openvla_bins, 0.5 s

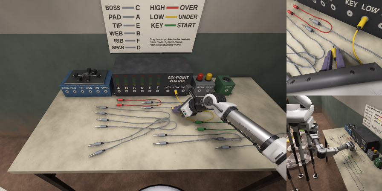R 172 73 721, -47 22 85, 70 -50 51, 12. Base. Head 20 44. Camera 1373, 0 -72 -69

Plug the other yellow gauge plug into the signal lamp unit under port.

190 91 115 128 174 172 0 128 128 128 128 128
